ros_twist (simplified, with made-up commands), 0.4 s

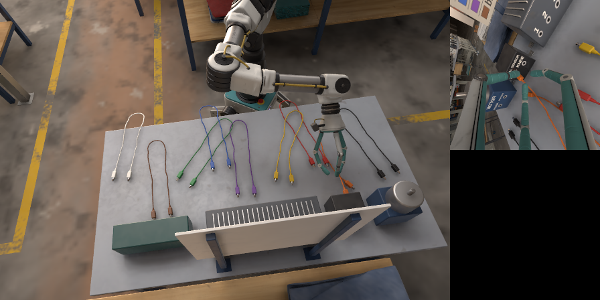R 594 -594 102, 44 -64 -63, -35 52 -78, 28, tips 0 -20 199, 18 10 199, -18 11 199. Base. Camera 506 -1121 1039, -27 40 -87, 88 47 -6

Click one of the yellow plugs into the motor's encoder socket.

twist: {linear: {x: -0.218, y: -0.025, z: -0.017}, angular: {x: 0.13, y: 0.08, z: -0.10}}
gripper: {position: 0.028}
thumb: {thumb_x: 0.000, thumb_y: 0.000, thumb_z: 0.000}
index: {index_x: 0.000, index_y: 0.000, index_z: 0.000}
middle: {middle_x: 0.000, middle_y: 0.000, middle_z: 0.000}
cmd_vel: {linear: {x: 0.000, y: 0.000}, angular: {z: 0.000}}
